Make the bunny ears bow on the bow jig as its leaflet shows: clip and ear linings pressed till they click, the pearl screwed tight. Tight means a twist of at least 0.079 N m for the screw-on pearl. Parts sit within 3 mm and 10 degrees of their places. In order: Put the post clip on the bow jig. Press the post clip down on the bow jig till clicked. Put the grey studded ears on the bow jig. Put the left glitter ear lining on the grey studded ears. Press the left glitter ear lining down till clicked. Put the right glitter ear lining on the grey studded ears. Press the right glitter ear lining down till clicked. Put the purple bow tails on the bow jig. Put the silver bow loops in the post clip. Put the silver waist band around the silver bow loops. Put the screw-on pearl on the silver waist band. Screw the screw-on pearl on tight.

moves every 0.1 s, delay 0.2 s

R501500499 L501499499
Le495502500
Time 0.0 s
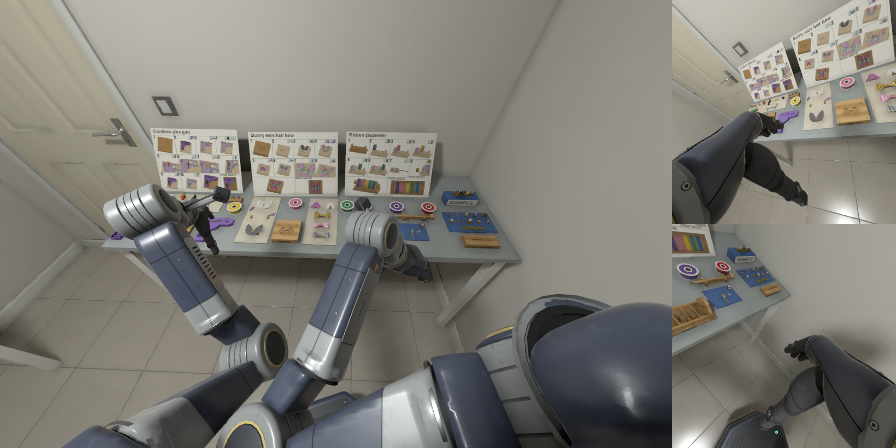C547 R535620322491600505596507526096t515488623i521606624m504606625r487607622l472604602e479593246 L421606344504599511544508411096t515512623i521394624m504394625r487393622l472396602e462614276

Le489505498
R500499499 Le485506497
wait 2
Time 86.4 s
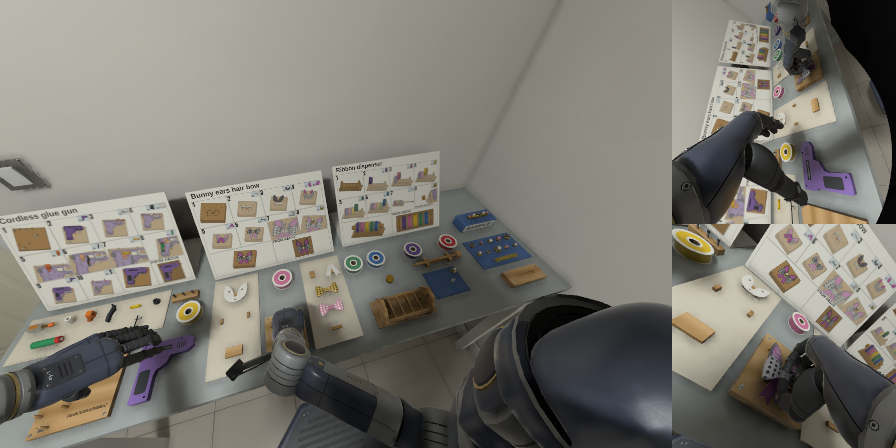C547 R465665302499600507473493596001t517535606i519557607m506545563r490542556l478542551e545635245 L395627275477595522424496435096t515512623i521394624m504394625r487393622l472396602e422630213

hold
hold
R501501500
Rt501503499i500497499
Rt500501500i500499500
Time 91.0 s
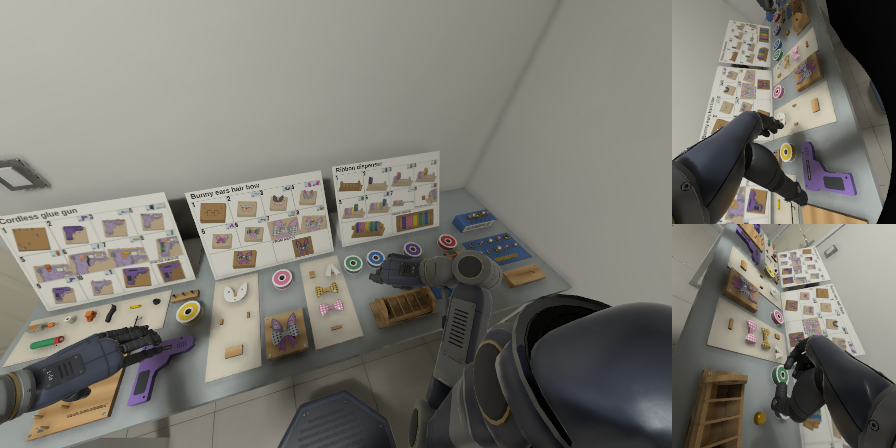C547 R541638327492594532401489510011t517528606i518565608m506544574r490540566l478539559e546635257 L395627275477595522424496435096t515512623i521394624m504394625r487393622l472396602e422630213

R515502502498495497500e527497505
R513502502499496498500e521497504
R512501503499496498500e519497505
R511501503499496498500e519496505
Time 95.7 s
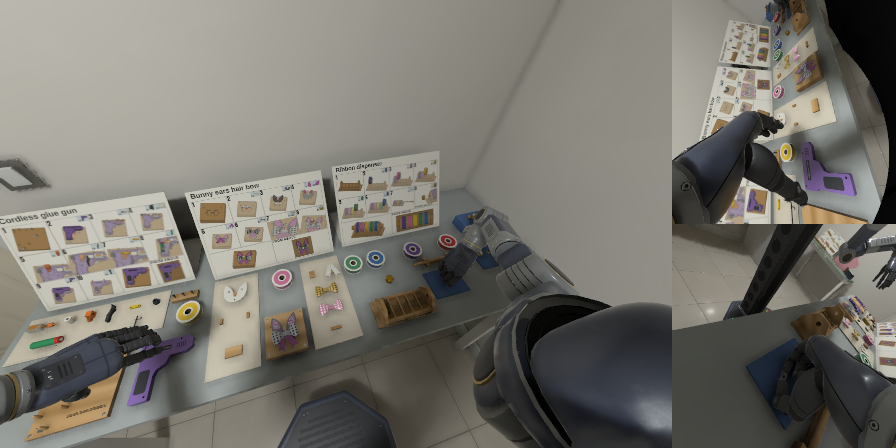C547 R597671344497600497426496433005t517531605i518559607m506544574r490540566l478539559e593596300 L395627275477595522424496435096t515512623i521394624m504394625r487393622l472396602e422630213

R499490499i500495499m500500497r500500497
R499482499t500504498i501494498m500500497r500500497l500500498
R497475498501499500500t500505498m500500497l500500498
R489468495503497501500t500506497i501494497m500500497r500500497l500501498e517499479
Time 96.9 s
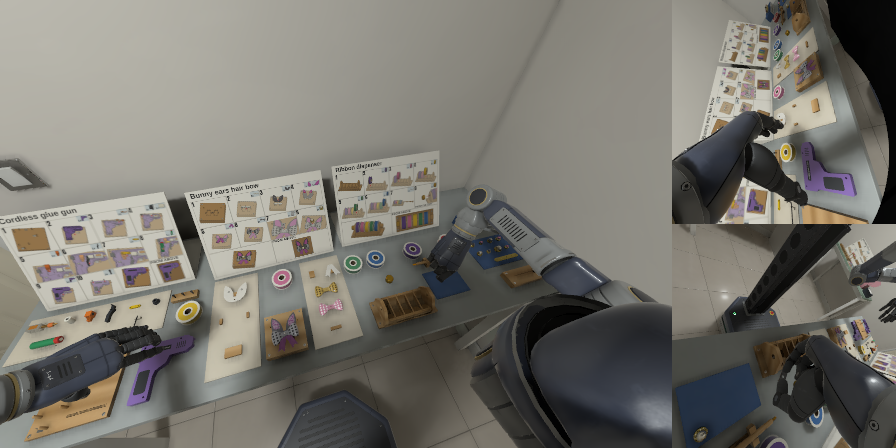C547 R568642334495598521447515416004t517533606i518559608m506545564r490541557l478541551e611586280 L395627275477595522424496435096t515512623i521394624m504394625r487393622l472396602e421630213

R441491479507485498500e490502520
R441494479506485497500e485502529
R442495479504485497500e477500538
R442497480502485496500
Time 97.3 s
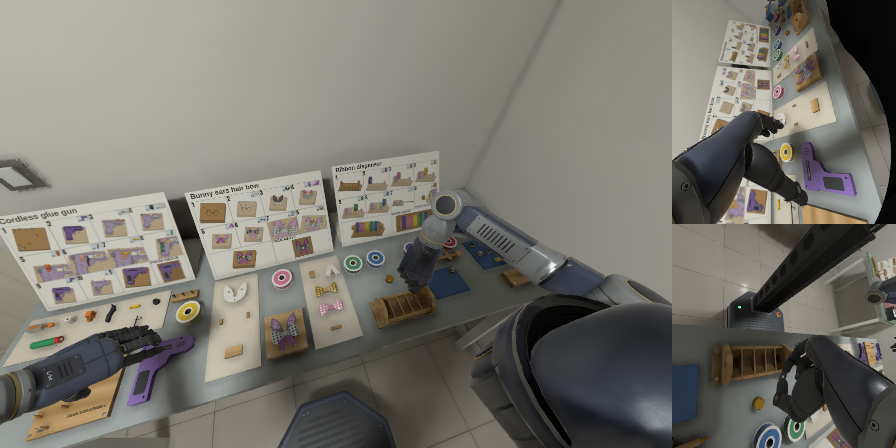C547 R545638327494595529465525410004t517533607i518559608m507545563r490542556l478542551e607587288 L395627275477595522424496435096t515512623i521394624m504394625r487393622l472396602e421630213

R441499480501485496500
R441502479499485496500
R442504479497486495500e442499545
R442506480495486495500e436499539
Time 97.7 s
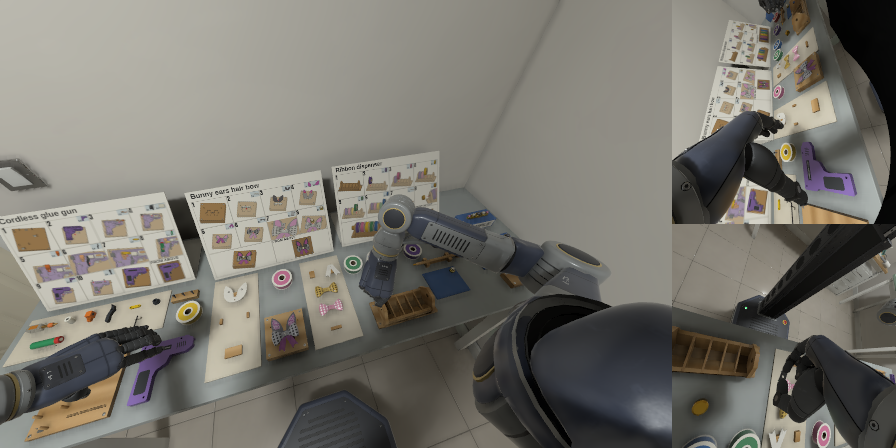C547 R516637318493595530491529405004t517533607i518559608m507545563r490542556l478542551e590587308 L395627275477595522424496435096t515512623i521394624m504394625r487393622l472396602e422630213

R442508481494485496500e431501530
R443511481493485496500e428503521
R443515481491485496500e426504512
R445520482490485496500e427506502
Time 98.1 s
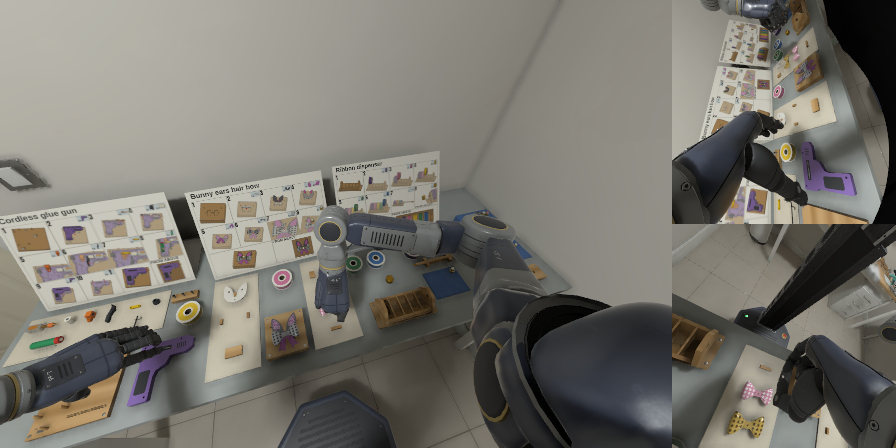C547 R491641309496598520514520403004t517533607i518559608m507545563r490542556l478542551e560587323 L395627274477595522424496435096t515512623i521394624m504394625r487393622l472396602e422630213

R448525483490486497500e429508493
R456530485491488498500e438508487
R470533489493491499500
R484530494496495500500
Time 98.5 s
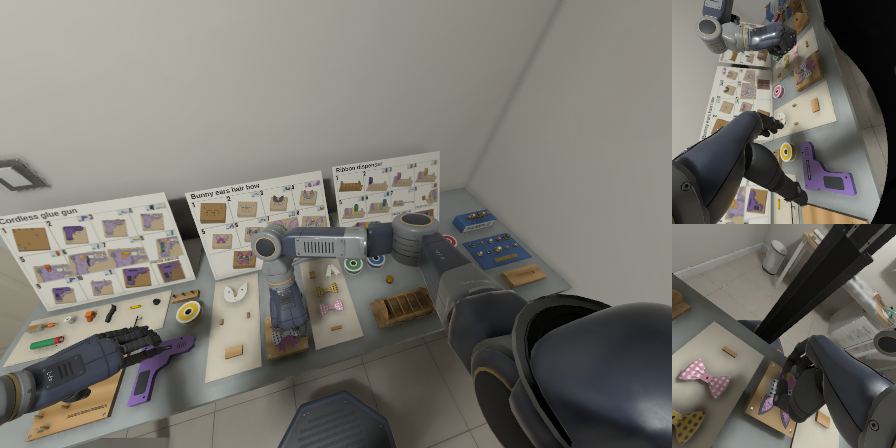C547 R468652302500600504535503406004t517533607i518559608m507545563r490542556l478542551e530590321 L395627274477595522424496435096t515512623i521394624m504394625r487393622l472396602e422630213

R495522498
R500513500
R501506500
hold
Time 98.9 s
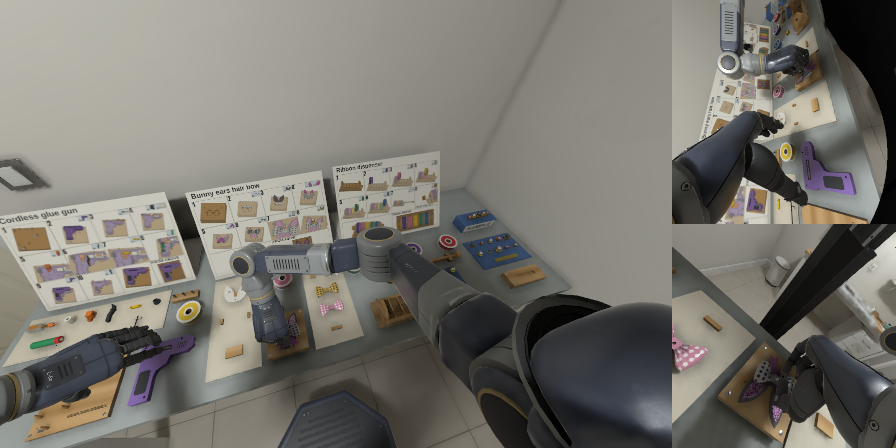C547 R464662301500600500539500408004t517533607i518559608m507545563r490542556l478542551e523594317 L396627274477595522424496435096t515512623i521394624m504394625r487393622l472396602e423630213

hold
hold
hold
hold
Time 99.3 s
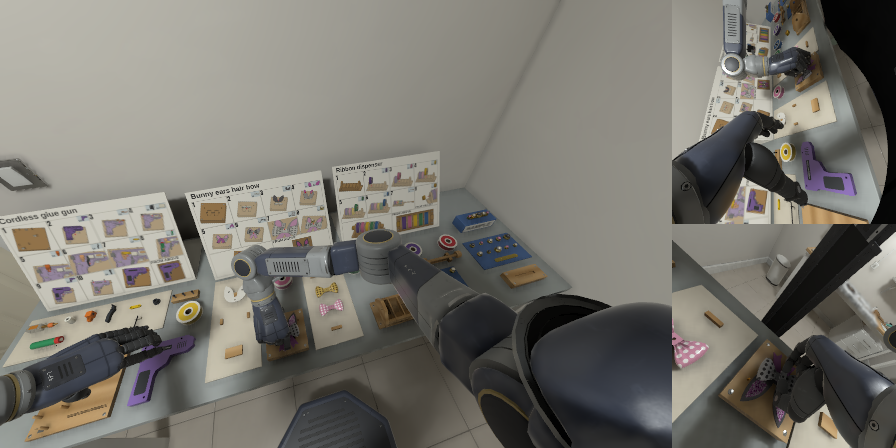C547 R464663301500600500539500408004t517533607i518559608m507545563r490542556l478542551e522594317 L395627274477595522424496435096t515512623i521394624m504394625r487393622l472396602e422630213

hold
hold
R502500500
R503500500
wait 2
R501499499
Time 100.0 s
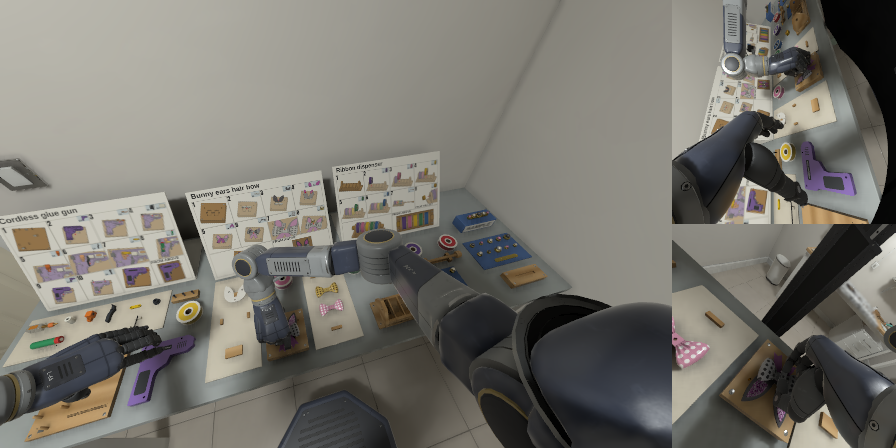C547 R464663301500600500539500408004t517533607i518559608m507545563r490542556l478542551e523595317 L395627274477595522424496435096t515512623i521394624m504394625r487393622l472396602e422630213

R500499499502500497500
R500499498505499489500
R500499498506499486500
R500501499504500492500
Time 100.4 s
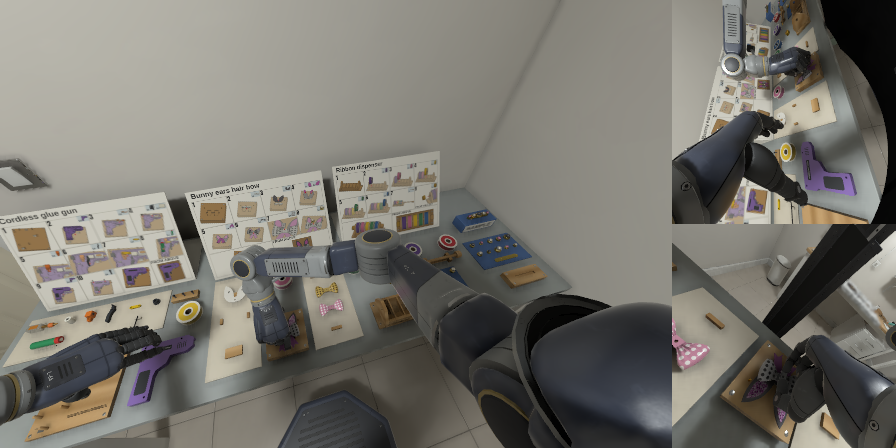C547 R464663300510599504539500408004t517533607i518559608m507545563r490542556l478542551e519593316 L395627274477595522424496435096t515512623i521394624m504394625r487393622l472396602e422630213

R501504500
R502505500
R502504499
hold
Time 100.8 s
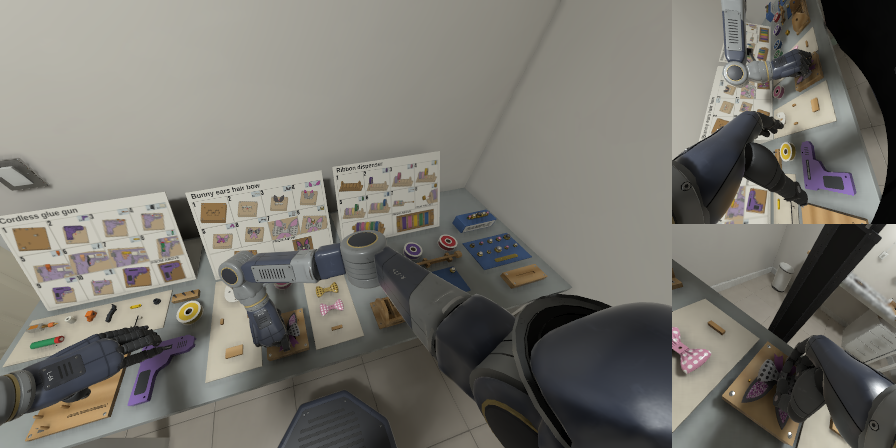C547 R464665301515599507539500408004t517533607i518559608m507545563r490542556l478542551e515593314 L396627275477595522424496435096t515512623i521394624m504394625r487393622l472396602e422630213

hold
hold
hold
Rt501504498i501496499
Rt500501500i500499500
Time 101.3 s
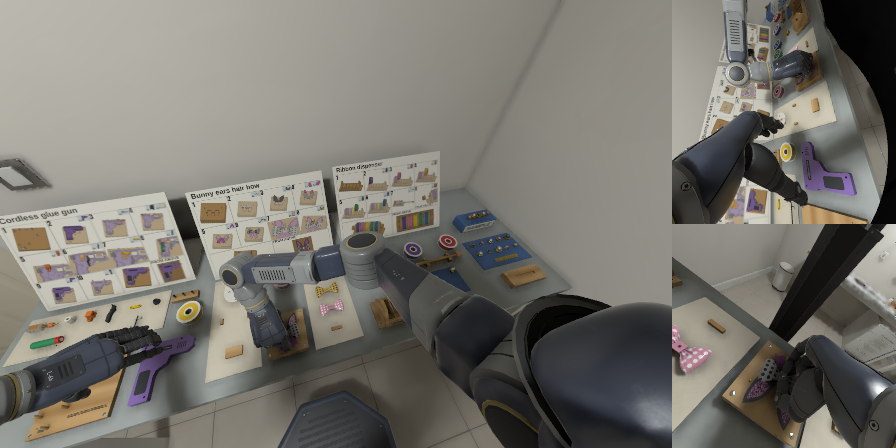C547 R464665301514599507539500408004t517533607i518559608m507545563r490542556l478542551e515593314 L396627274477595522424496435096t515512623i521394624m504394625r487393622l472396602e422630213

Rt500499500i500501500
Rt500497501i499503500
hold
Rt500498500i500502500
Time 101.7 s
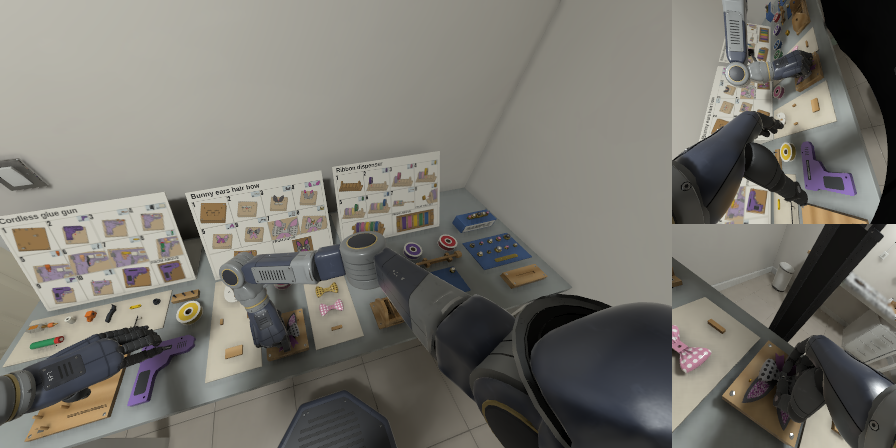C547 R464665301514599507539500408005t517532607i518560608m507545563r490542556l478542551e515593314 L396627274477595522424496435096t515512623i521394624m504394625r487393622l472396602e422630213

R501498500t500497499i499505499m500499505r500500503l500500503
R501494500m500498507r500499504l500499503
R501488499m500498507r500498507l501498506e500492505
R501481499i500501500m500500506l500498504
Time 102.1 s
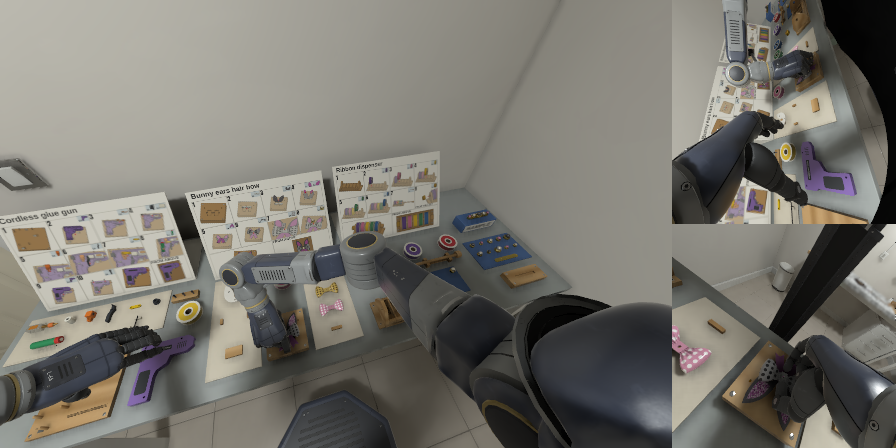C547 R464665301514599507539500408010t517529607i518564608m507544565r490542558l478541553e515593314 L396627274477595522424496435096t515512623i521394624m504394625r487393622l472396602e422630213

R501478500m500501504r500499504l500500503
R501479500m500501503l500500502
R501484499r500500502
R501491499
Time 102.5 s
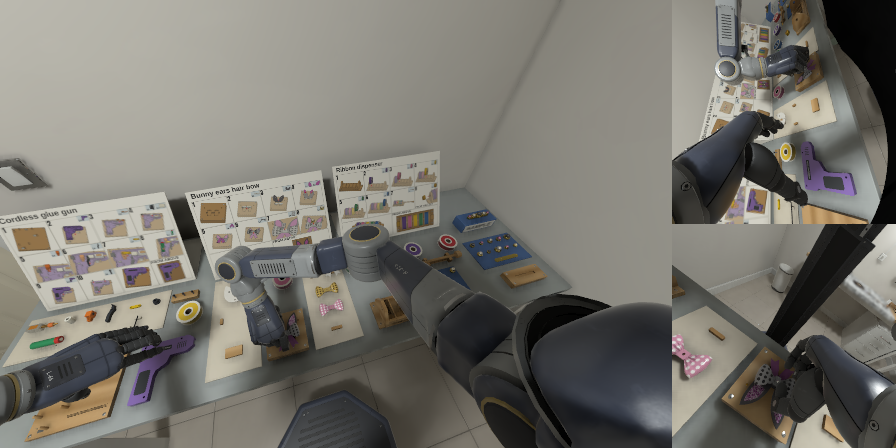C547 R464657301514599507539501408012t517527606i517566608m507543573r490540564l478540557e516589317 L396627274477595522424496435096t515512623i521394624m504394625r487393622l472396602e422630213

Rl500500501
hold
hold
hold
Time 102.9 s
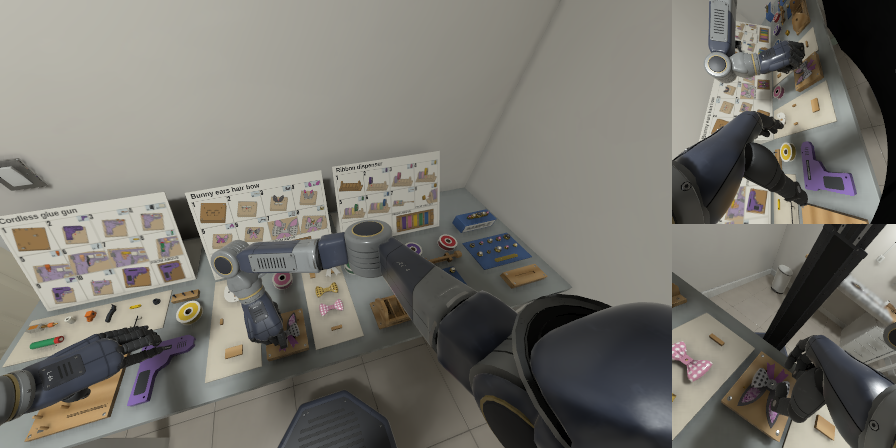C547 R464653301514599507539500408012t517527606i517567608m507543574r490540566l478540559e516588317 L395627274477595522424496435096t515512623i521394624m504394625r487393622l472396602e422630213

Ri500501502m500500501
Rt501495507i499507509m499500509
Rt501483516i500521517m498510531
Rt500470517i503532515m499538547
Rt500468509i504530505m500560539
Rt498477501i506516499m502545520
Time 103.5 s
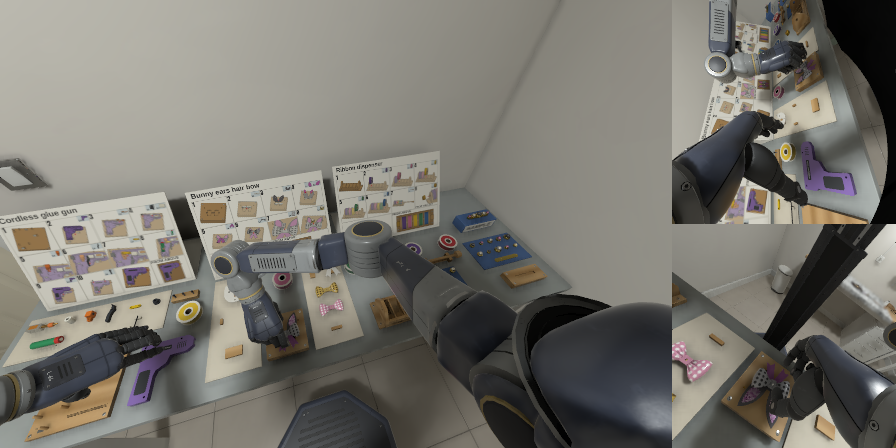C547 R464653301514599507539500408045t518511622i517589625m505553606r490540566l478540559e516588317 L395627274477595522424496435096t515512623i521394624m504394625r487393622l472396602e422630213

Rt497489498i505505498m502526502
Rm501511499
Ri501503499
Rt500499500
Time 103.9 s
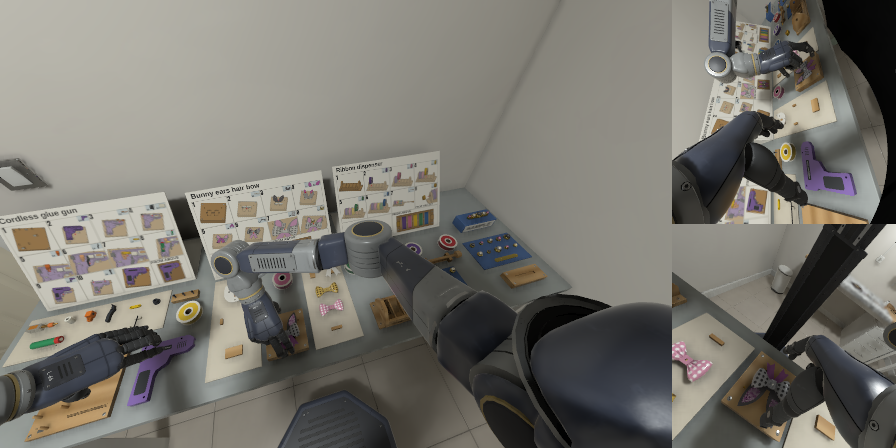C547 R464653301514599507539500408096t515488623i523602625m507602625r490540566l478540559e516588317 L395627274477595522424496435096t515512623i521394624m504394625r487393622l472396602e422630213

hold
hold
hold
R503492500t500502500i500498500m500498500
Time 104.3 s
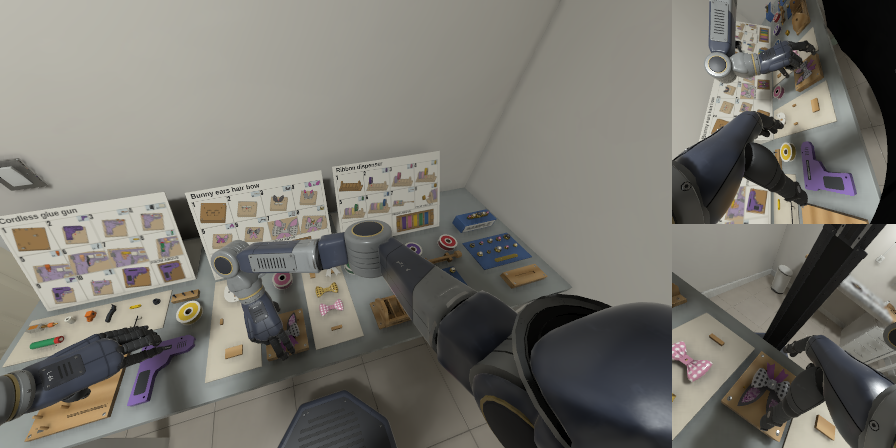C547 R464653301514599507539500408096t515487623i523604625m507606625r490540566l478540559e516588317 L396627274477595522424496435096t515512623i521394624m504394625r487393622l472396602e422630213

R506484501501501501500t500510501i500490500m500489500
R515475504503506503500t500512501i500489500m500487500
R527470508506511505500t500515501i500492499m500487500e544491519
R541469514508516508500t500514500i501490499m500488500e565490520
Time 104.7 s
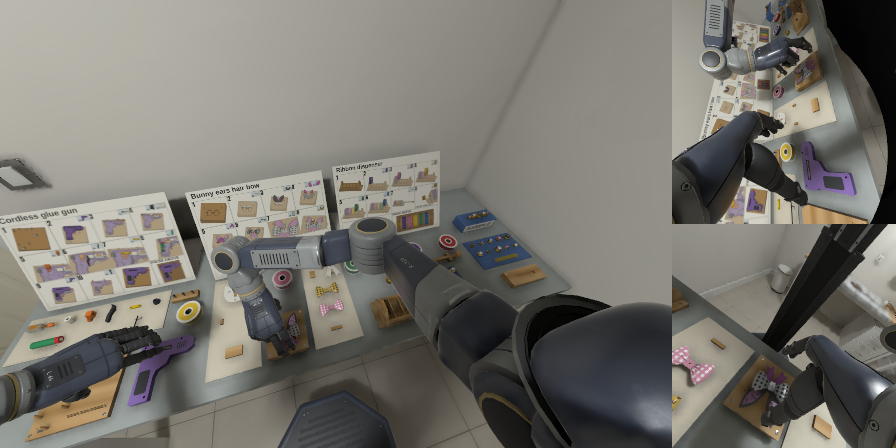C547 R467647302513599508536503407084t515496624i523594626m507597625r490540566l478540559e522587320 L396627274477595522424496435096t515512623i521394624m504394625r487393622l472396602e423630213

R552473518509520510500t500513500i500488500m500488500e581496512
R558478519509522511500t500513500i500487500m500488500e589501500
R559482520508523511500t500512500i500487500m500488500e589502487
R560486521507524511500t500510500i500488500m500488500e586504473
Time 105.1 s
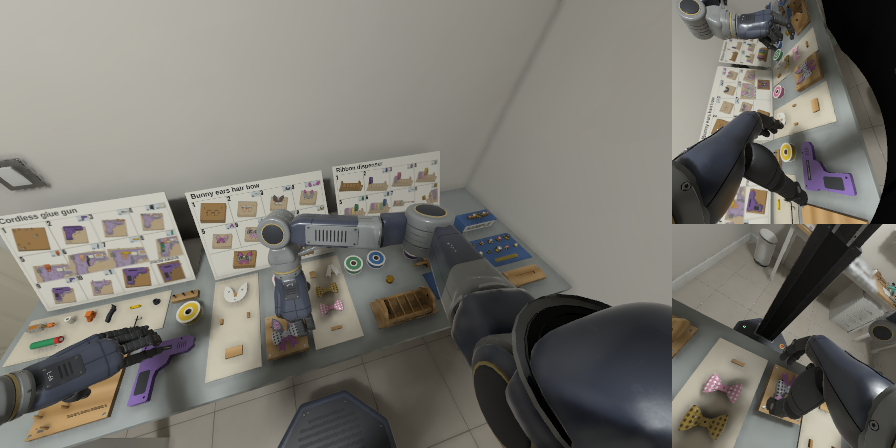C547 R490634310501598521502521402050t515514624i523579625m506580625r490540566l478540559e555585324 L395627274477595522424496435096t515512623i521394624m504394625r487393622l472396602e422630213

R560490521506524510500t500509500i500488500m500488500e581507460
R560493521504524510500t500509500i500496500m500494500e572509450
R560494522503524509500t500502500i500495500m500495500e561509444
R559496522501524509500t500503500m500497500e549510441
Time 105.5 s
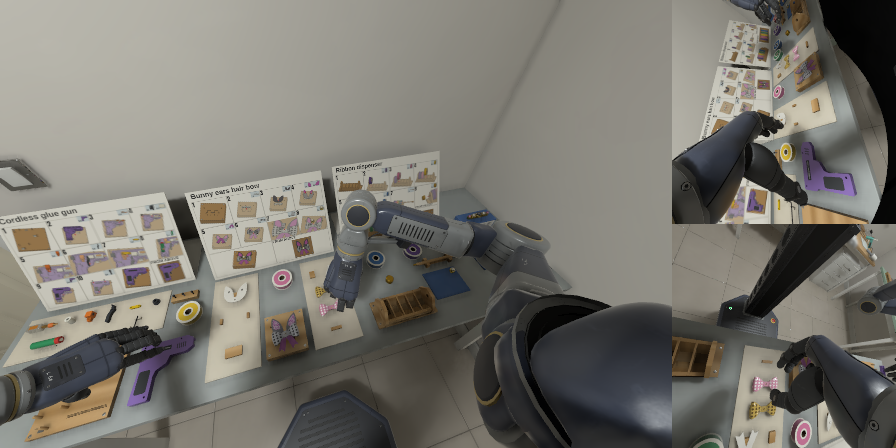C547 R516630320495595530463526411027t515526624i524568625m506568625r490540566l478540559e591588307 L395627274477595522424496435096t515512623i521394624m504394625r487393622l472396602e422630213

R559497522500524508500t500501500i500499500m500499500e537509442
R559499523498525507500t500507498i500498499m500498499r500500499l501500499e526508448
R559501523497525506500t500501500i500499500m500499500r500500501l501499500e517506457
R559503523496524506500t500504499i500497499m500497499r500500499e511504466
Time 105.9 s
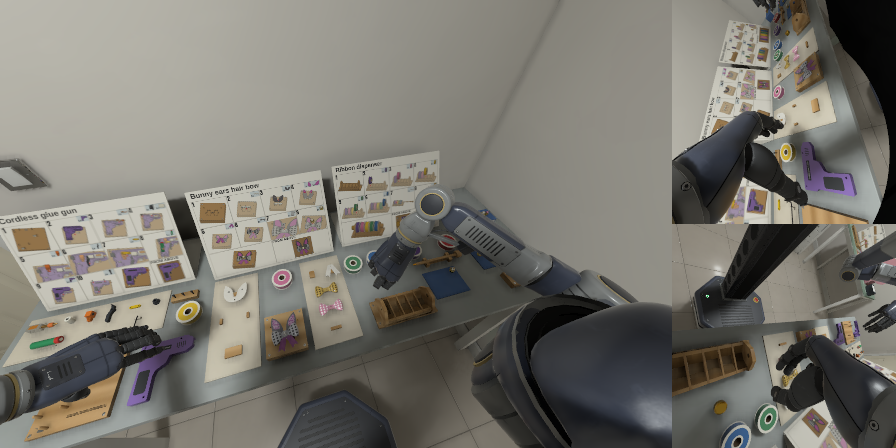C547 R538629329494595531434520428023t515528624i524565625m506566625r490540566l479540559e608592282 L395627275477595522424496435096t515512623i521394624m504394625r487393622l472396602e422630213

R559505523494524505500t500506499i500496499m500496499r500500497l500500498e507501476
R558507524492525504500t500500501i500501500m500500501r500501500l500500501e505498486
R557509524492525503500t500502499i500500501m500499500r500501500l500501500e503497495
R557512523491524503500t500496501i500503501m500503501r500500502l500500502e502495502
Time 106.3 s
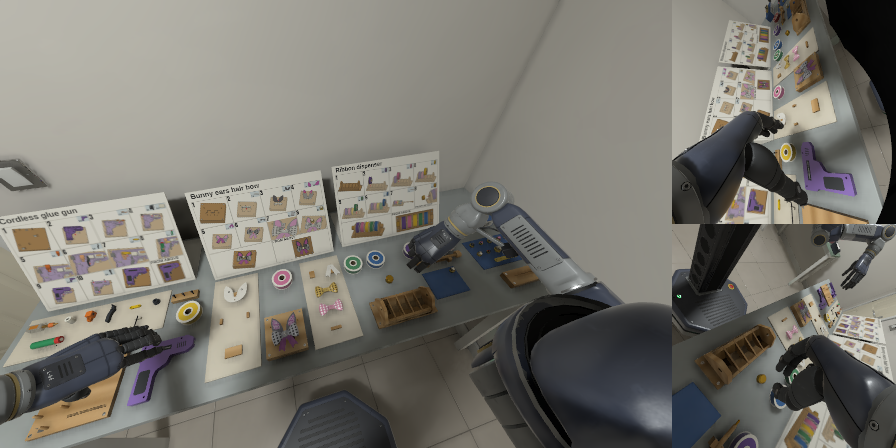C547 R568632340497597523408506461016t515532624i524563624m506563625r490540564l479539559e611593271 L395627275477595522424496435096t515512623i521394624m504394625r487393622l472396602e422630213

R556515523490524502500e500494510
R554521523489524500500e498493518
R549527521489522499500e495494523
R536531516492516499500e493498523
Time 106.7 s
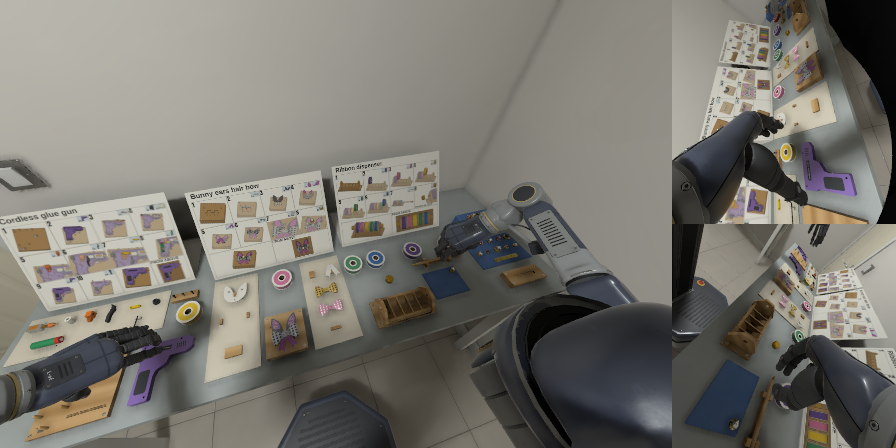C547 R590639349499600510400499491020t515529624i524565625m506565625r490540566l479539560e611590275 L395627275477595522424496435096t515512623i521394624m504394625r487393622l472396602e422630213

R522532510495510499500
R510525504497505499500
R502515501
R499507500
